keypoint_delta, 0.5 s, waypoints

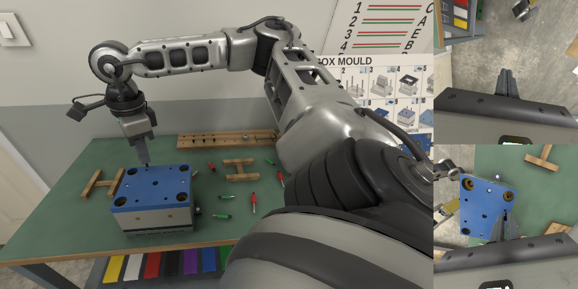R -175 275 323, 0 100 0, -57 0 82, 8. L -392 222 -123, -1 100 1, 16 1 -99, 0. Base. Head -54 36. Camera 444, 0 59 80, 100 0 0

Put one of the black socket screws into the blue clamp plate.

R497506497495500507504500493 L500500500501500495499500505 B500500500
